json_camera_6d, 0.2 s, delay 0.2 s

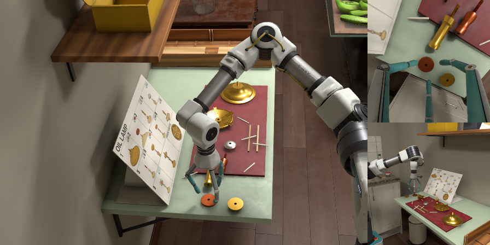R 91 237 1657, 11 75 65, 98 4 -21, 68, tips 0 -41 199, 35 20 199, -35 20 200. Base. Camera 2134, -10 -75 -65
{"arm": {"position": [0.091, 0.237, 1.657], "rotation": [0.185, -0.660, 0.728, 0.977, 0.042, -0.210], "gripper": 0.068, "thumb": [0.000, -0.041, 0.199], "index": [0.035, 0.020, 0.199], "middle": [-0.035, 0.020, 0.200]}, "base": [0.000, 0.000, 0.000]}

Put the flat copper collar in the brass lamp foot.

{"arm": {"position": [0.087, 0.252, 1.670], "rotation": [0.081, -0.657, 0.749, 0.992, -0.019, -0.123], "gripper": 0.069, "thumb": [0.000, -0.041, 0.199], "index": [0.035, 0.021, 0.199], "middle": [-0.035, 0.021, 0.200]}, "base": [0.000, 0.000, 0.000]}
